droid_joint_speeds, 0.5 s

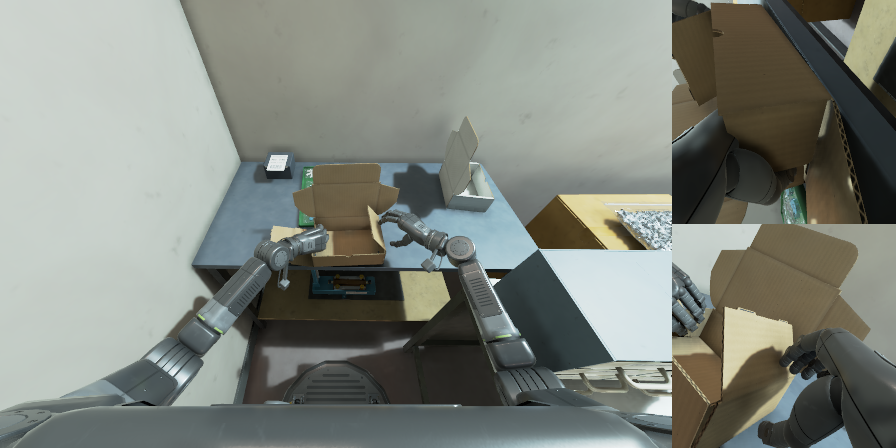R joints 10 23 -8 88 83 -42 -54, 517 -171 84, 38 49 -79, 66 45 60, 63, tips 15 8 124, 21 86 125, 4 86 125, -13 86 122, -27 89 109. L joints 18 19 -34 87 42 -32 -84, 536 70 29, 80 3 -60, -4 100 0, 0, tips 17 -45 121, 21 -57 125, 5 -56 124, -13 -56 123, -28 -56 109. Torso joints 396. Base. Head 0 50. Camera 67 -2 664, 64 0 -77, 0 -100 0

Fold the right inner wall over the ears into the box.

[0.12, 0.01, -0.06, -0.10, 0.11, -0.16, -0.18, 0.33, 0.000, 0.000, 0.000, 0.000, 0.000, 0.000, 0.000, 0.000, 0.000, 0.000, 0.000, 0.000, 0.000, 0.000, 0.000, 0.00, 0.00, 0.00, 0.00, 0.00, 0.00, 0.00, 1.00, 0.000, 0.000, 0.000, 0.000, 0.000, 0.000, 0.000, 0.000, 0.000, 0.001, 0.004, -0.004, 0.000, 0.000, 0.001, 0.000, 0.000, 0.000, 0.000, 0.00, 0.00]
